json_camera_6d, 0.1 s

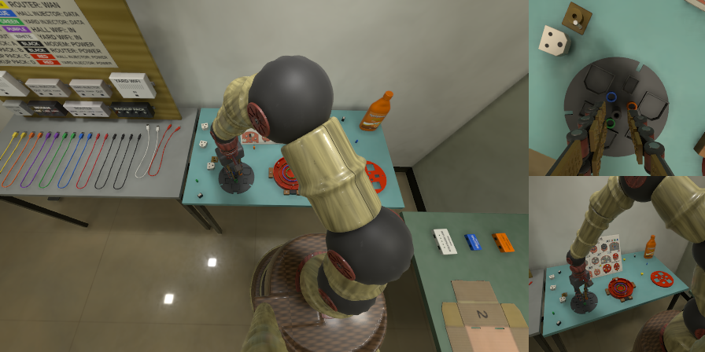R -123 -16 914, 0 45 89, 88 -43 22, 28. Base. Camera 856, 0 -45 -89
{"arm": {"position": [-0.123, -0.016, 0.914], "rotation": [-0.484, -0.780, 0.396, 0.875, -0.433, 0.215], "gripper": 0.028}, "base": [0.000, 0.000, 0.000]}

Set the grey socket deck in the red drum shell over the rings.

{"arm": {"position": [-0.124, -0.010, 0.926], "rotation": [-0.488, -0.778, 0.395, 0.873, -0.437, 0.217], "gripper": 0.028}, "base": [0.000, 0.000, 0.000]}
